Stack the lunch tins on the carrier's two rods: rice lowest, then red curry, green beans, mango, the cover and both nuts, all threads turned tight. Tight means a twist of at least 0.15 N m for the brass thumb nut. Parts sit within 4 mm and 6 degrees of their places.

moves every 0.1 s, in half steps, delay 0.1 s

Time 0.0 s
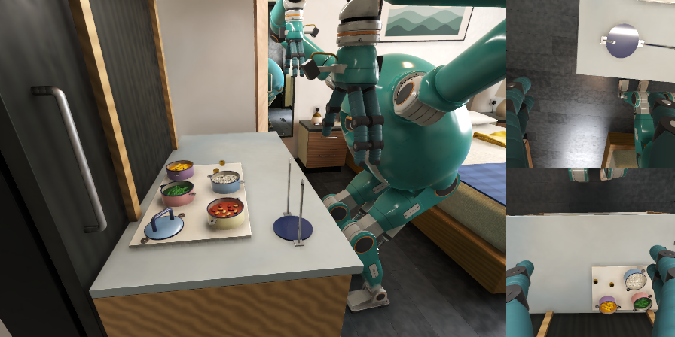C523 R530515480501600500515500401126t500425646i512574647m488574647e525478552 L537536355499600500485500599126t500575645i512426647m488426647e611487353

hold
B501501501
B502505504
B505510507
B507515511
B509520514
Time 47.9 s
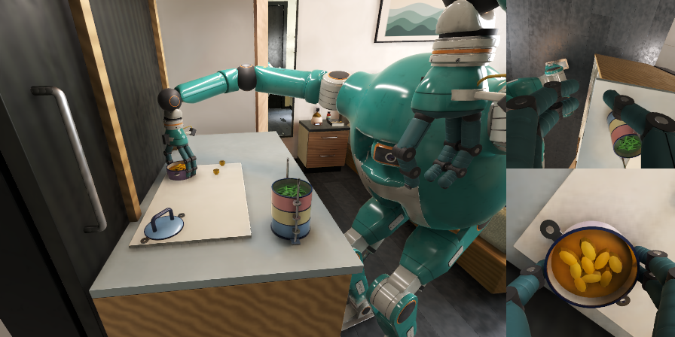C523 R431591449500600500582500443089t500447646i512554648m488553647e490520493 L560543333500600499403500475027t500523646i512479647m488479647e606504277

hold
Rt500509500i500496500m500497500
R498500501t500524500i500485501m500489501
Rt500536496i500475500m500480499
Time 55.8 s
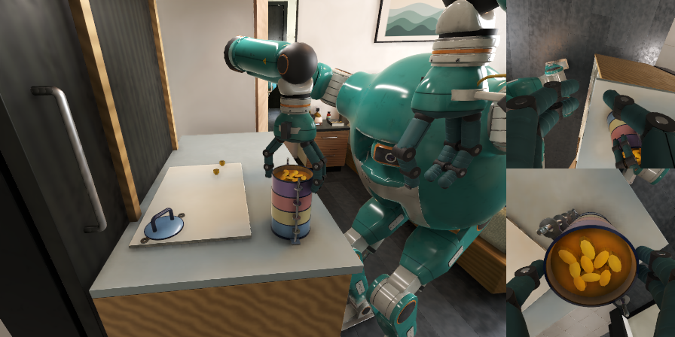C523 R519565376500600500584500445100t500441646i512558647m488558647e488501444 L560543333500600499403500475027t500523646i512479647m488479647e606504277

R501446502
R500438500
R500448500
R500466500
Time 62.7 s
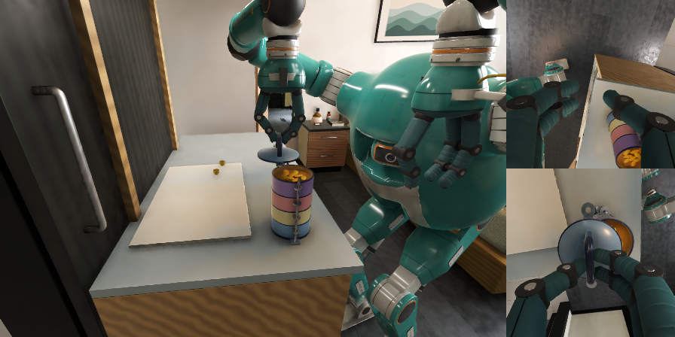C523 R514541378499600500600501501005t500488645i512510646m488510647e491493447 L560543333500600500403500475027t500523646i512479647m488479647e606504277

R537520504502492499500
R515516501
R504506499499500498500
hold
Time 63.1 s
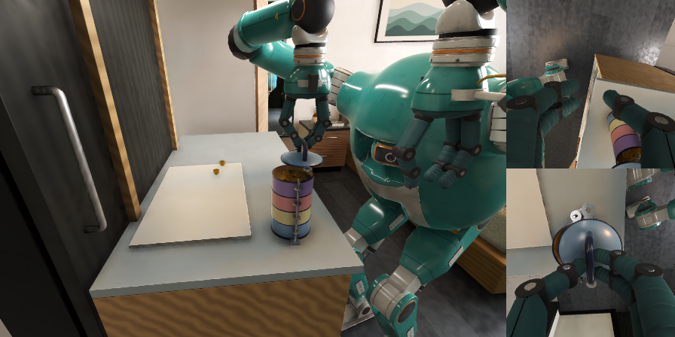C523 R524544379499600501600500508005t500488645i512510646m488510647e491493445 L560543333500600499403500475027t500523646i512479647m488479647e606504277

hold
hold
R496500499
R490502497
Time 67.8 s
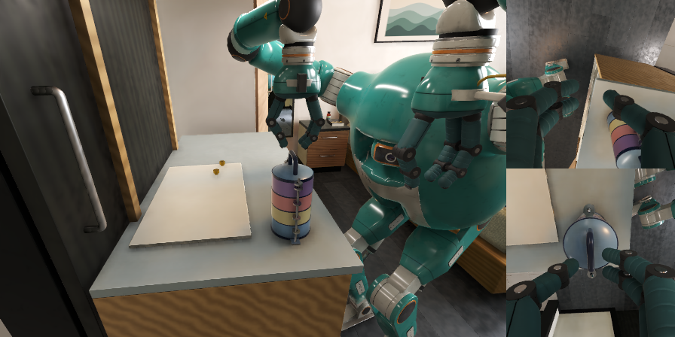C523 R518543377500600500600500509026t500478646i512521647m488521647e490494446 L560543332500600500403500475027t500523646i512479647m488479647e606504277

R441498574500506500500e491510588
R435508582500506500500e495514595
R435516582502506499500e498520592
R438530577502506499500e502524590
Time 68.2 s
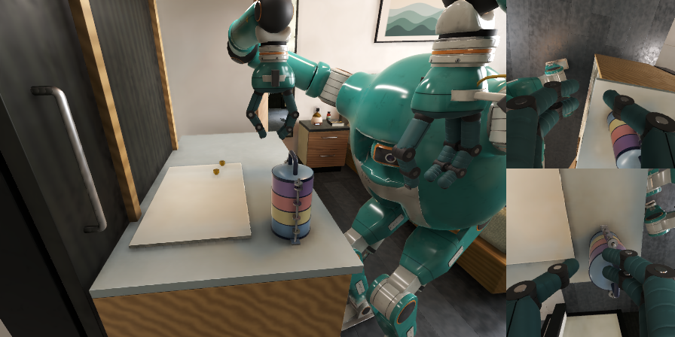C523 R506543392500600500600500505026t500478646i512521647m488521647e488496464 L560543333500600500403500475027t500523646i512479647m488479647e606504277

R441540574500506500500
R443548573501506502500
R443552573501506502500
R444554570500506500500
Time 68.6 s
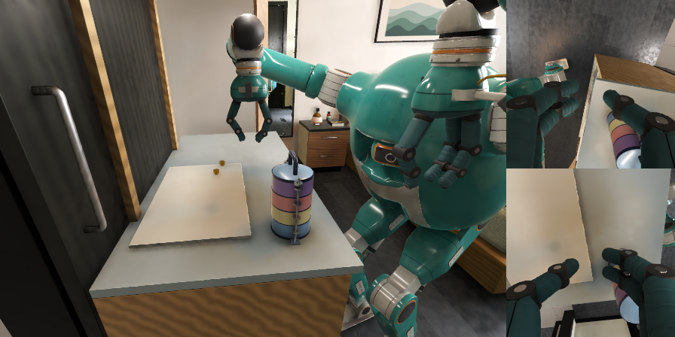C523 R495550407500600500600500501026t500478646i512521647m488521647e490502483 L560543333500600500403500475027t500523646i512479647m488479647e606504277

R442554571502506499500
R444554570
R444552570501504502500e528512556
R444552570501506502500
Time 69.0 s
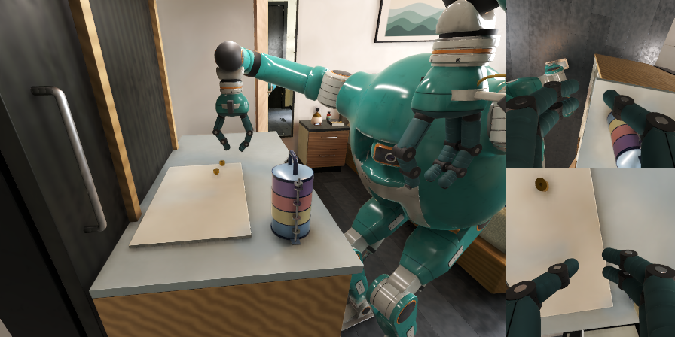C523 R483562423501600500600499497026t500478646i512521647m488521647e494509497 L560543333500600500403500475027t500523646i512479647m488479647e606504277

R444554570500506500500
R444556570500506500500
R447554567500506500500
R456546556501506502500
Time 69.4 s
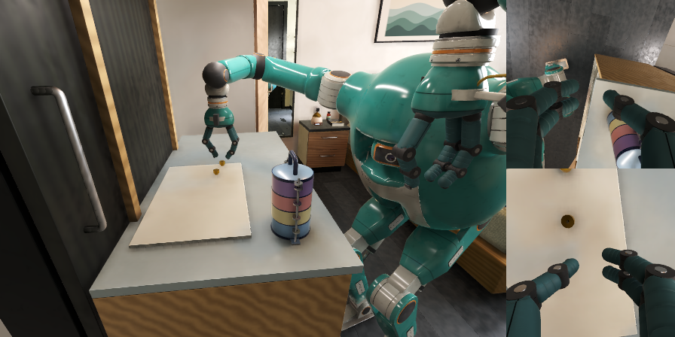C523 R469575440501600500600500492026t500478646i512521647m488521647e500511507 L560543333500600500403500475027t500523646i512479647m488479647e606504277

R469534538
R484518520
hold
hold
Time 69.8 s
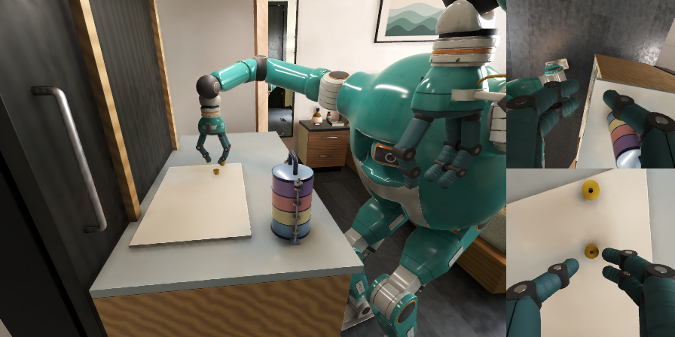C523 R462582449500600500599500490026t500478646i512521647m488521647e502513511 L560543333500600500403500475027t500523646i512479647m488479647e606504277

hold
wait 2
R499500498
hold
hold
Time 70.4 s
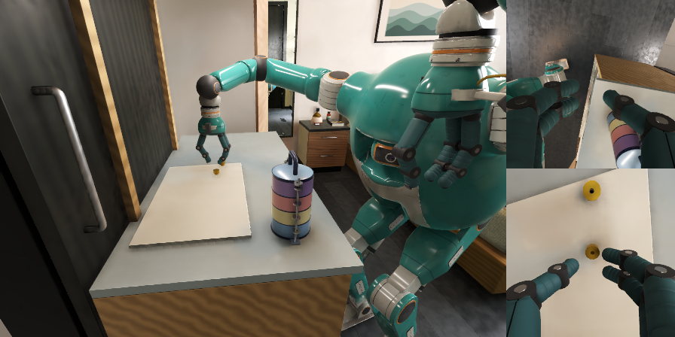C523 R462582449500600500599500490026t500478646i512521647m488521647e502513511 L560543333500600499403500475027t500523646i512479647m488479647e606504277

hold
R499520498
R499540496t500501500m500499500
R499548498i500499500
R499544498
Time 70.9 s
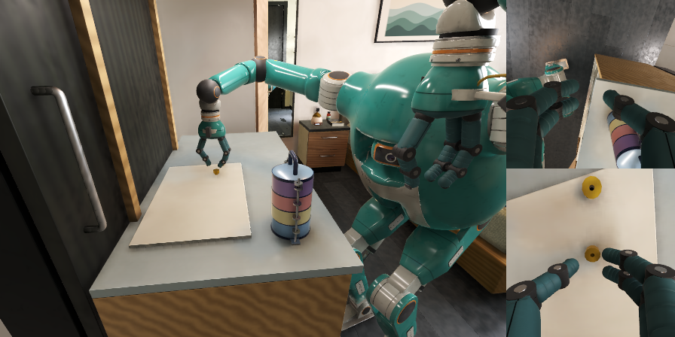C523 R462587448500600501599500490026t500478646i512521647m488521647e501514510 L560543333500600499403500475027t500523646i512479647m488479647e606504277

R499528498t500501500m500499500
Ri500499500
hold
hold
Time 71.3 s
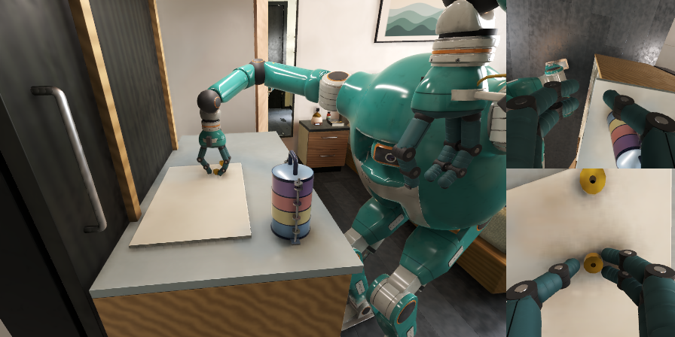C523 R462593448500600500599500490023t500479646i512520647m488520647e500516509 L560543333500600499403500475027t500523646i512479647m488479647e606504277

hold
hold
R501500502
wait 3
Rt500505500i500495500m500494500
hold
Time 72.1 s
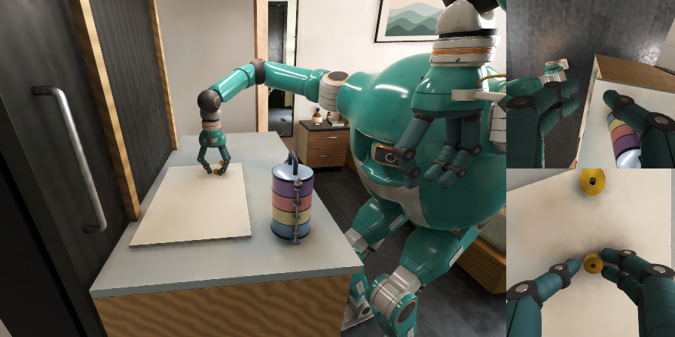C523 R462593448500600500599500490023t500480646i512519647m488519647e501516509 L560543333500600499403500475027t500523646i512479647m488479647e606504277

Rt500506500i500495500m500494500
Rt500506500i500495500m500494500
Rt500500499i500500499m500494500
R498500501t500504499i500497499m500497499
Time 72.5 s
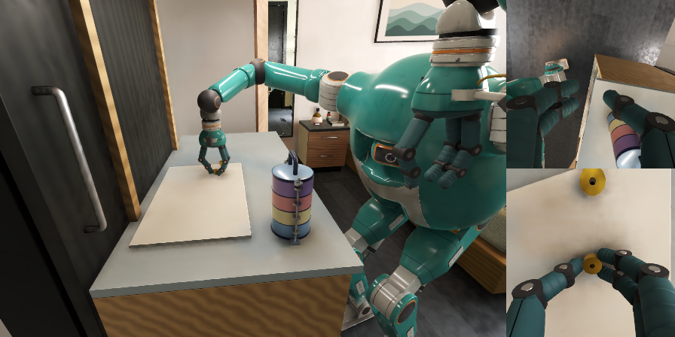C523 R462593448500600500599500490014t500484646i512516647m488514647e501516509 L560543333500600499403500475027t500523646i512479647m488479647e606504277

Rt500507497i500495498m500495498
R500500500t500510496i500494498m500496497
Rt500507497i500495499
hold
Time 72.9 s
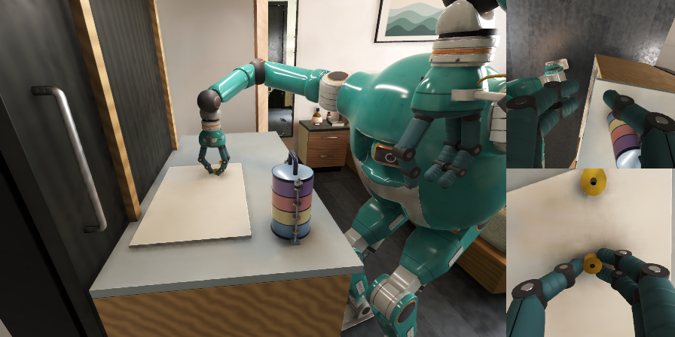C523 R462593449500600500599500490012t500485646i512515647m488513647e501516509 L560543333500600499403500475027t500523646i512479647m488479647e606504277

Ri500494498
hold
hold
R500474500
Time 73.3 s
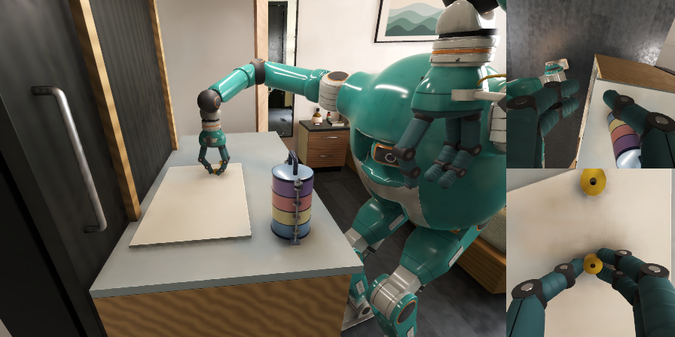C523 R462593449500600500599500490012t500485645i512515647m488513646e501516509 L560543333500600499403500475027t500523646i512479647m488479647e606504277

R501446497t500507498
R509420488e506476500
R519408476t500507497i500493497m500495498e502474495
R533412461t500508497m500494498e495478487
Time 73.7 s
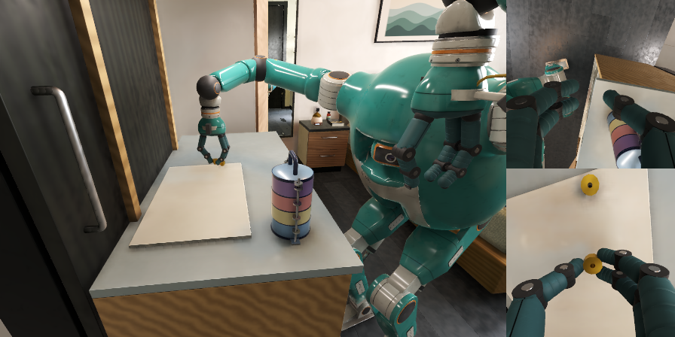C523 R463580447499600500599501490012t500485646i512515647m488513646e502513510 L560543333500600499403500475027t500523646i512479647m488479647e606504277

R545424446499500498500e488482479
R553438433
R558448425
R560454424
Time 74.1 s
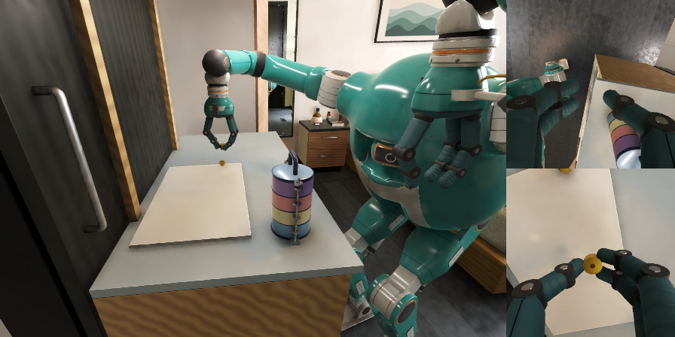C523 R471565436500600500599500490012t500485645i512515646m488513646e499509505 L560543333500600499403500475027t500523646i512479647m488479647e606504277

R560454424
R560454424e473476435
R562454423
R560454424
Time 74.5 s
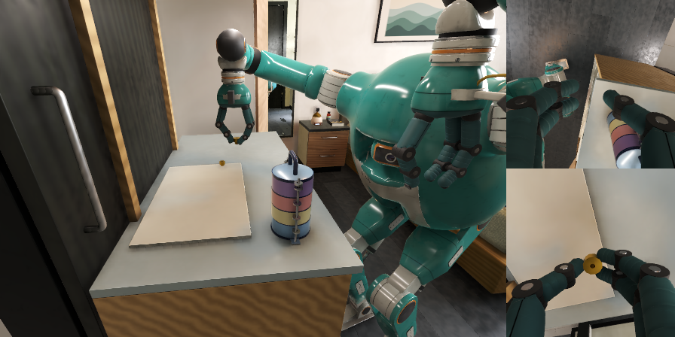C523 R486554418500600500599500490012t500485645i512515646m488513646e493505493 L560543333500600499403500475027t500523646i512479647m488479647e606504277

R560456422
R559460420e487470415
R558466416e494466411
R556478411
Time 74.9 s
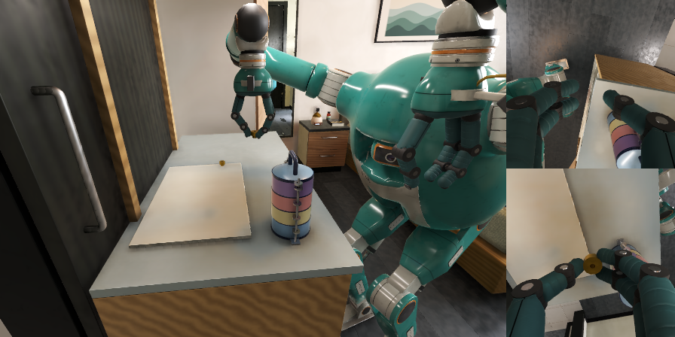C523 R499545400500600500599500490012t500485645i512515646m488513646e489499475 L560543333500600499403500475027t500523646i512479647m488479647e606504277

R552490408
R549496404
R547498403e514488400
R545500406e521488404
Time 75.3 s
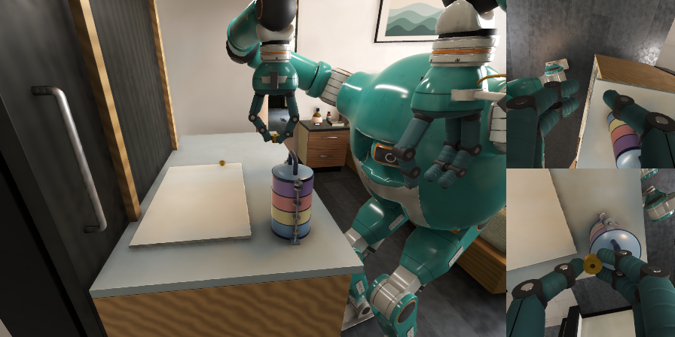C523 R510543380500600501599500490012t500485645i512515646m488513646e489495453 L560543333500600499403500475027t500523646i512479647m488479647e606504277

R544502413e525492413
R534510433
R521520457
R509528478
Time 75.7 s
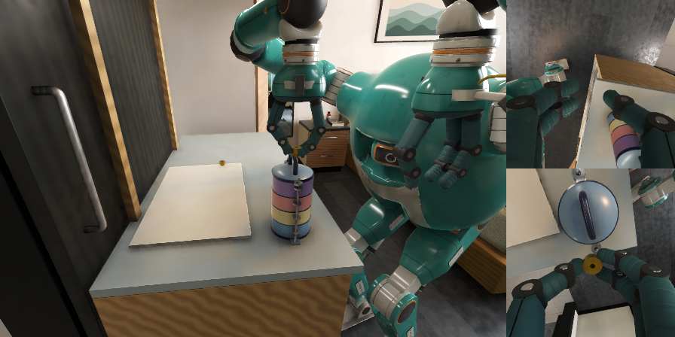C523 R518544363500600501599500490012t500485645i512515646m488513646e494494434 L560543332500600499403500475027t500523646i512479647m488479647e606504277

R504530492
R500520500
R500506500498500501500
hold
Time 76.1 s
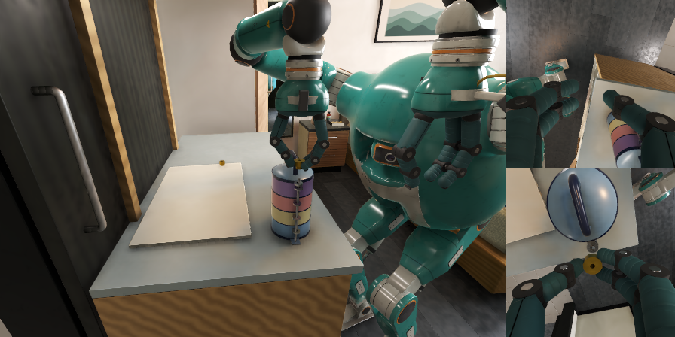C523 R519549361500600500599500490012t500485645i512515646m488513646e494497431 L560543333500600499403500475027t500523646i512479647m488479647e606504277

hold
hold
R501504502
R501508502
R499512503
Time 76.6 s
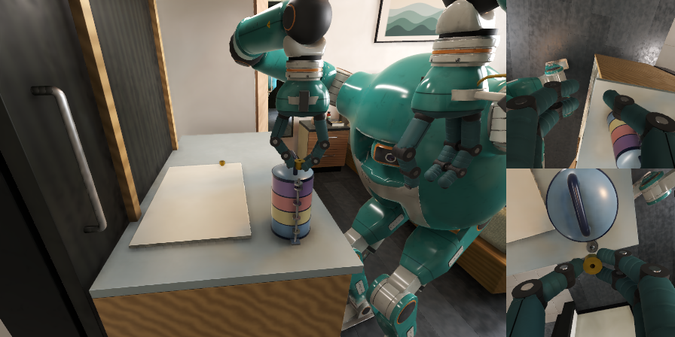C523 R519550361500600500599500490012t500485645i512515646m488513646e493497431 L560543333500600499403500475027t500523646i512479647m488479647e606504277

R501512504
R501512502
R501510502
R500510500
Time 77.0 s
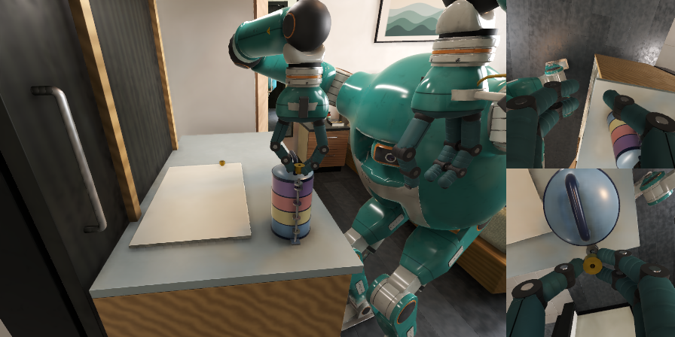C523 R519552362500600500599500490012t500485645i512515646m488513646e493498431 L560543333500600499403500475027t500523646i512479647m488479647e606504277

R500510500
R500510500
R500510500
R500510500
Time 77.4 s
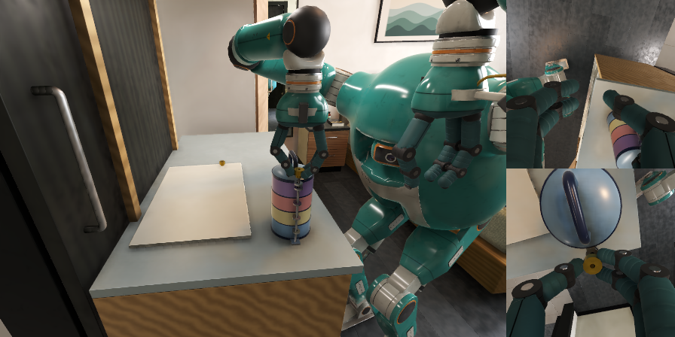C523 R519554362500600500599500490012t500485645i512515646m488513646e492499431 L560543333500600499403500475027t500523646i512479647m488479647e606504277

R500510500
R500510500
R500510500
R500508500e502496499
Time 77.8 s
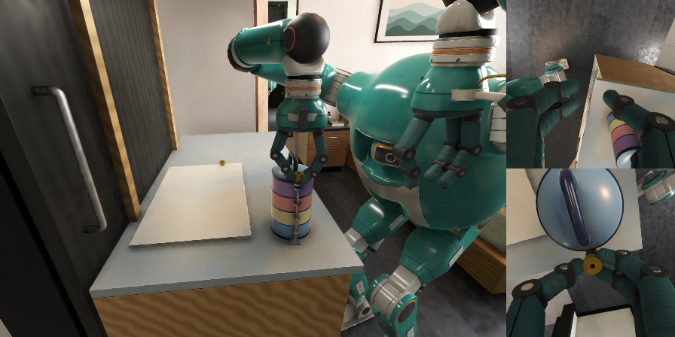C523 R519556362500600500599500490012t500485645i512515646m488513646e492500431 L560543333500600499403500475027t500523646i512479647m488479647e606504277

hold
R500500500e498504501
hold
hold
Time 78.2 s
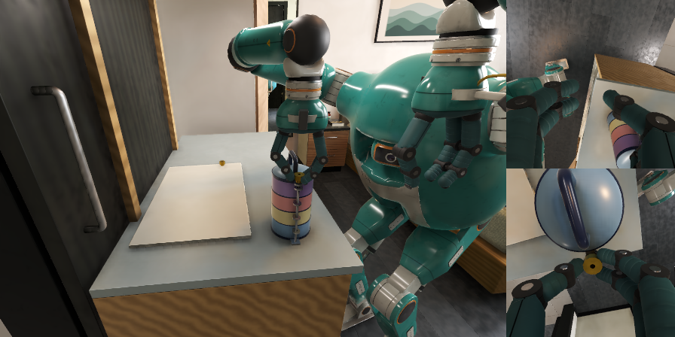C523 R519557362500600500599500490011t500485645i512515646m488512646e492500431 L560543333500600499403500475027t500523646i512479647m488479647e606504277

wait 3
Rt500505498i500495499m500497499
Rt500501500i500499500m500499500
Rt500499500i500501500m500501500
Rt500497500i500503500m500503500
Rt500496500i500504500m500504500
Rt500495500i500505500m500506500
Rm500506500
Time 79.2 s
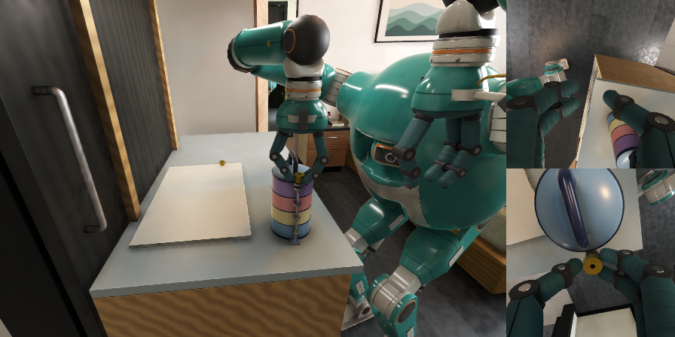C523 R519557362500600500599500490018t500482646i512518646m488516647e492501431 L560543333500600499403500475027t500523646i512479647m488479647e606504277

Ri500501500m500504500
hold
hold
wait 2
R498474501t500499500i500501500m500501500 L485500512500502500500
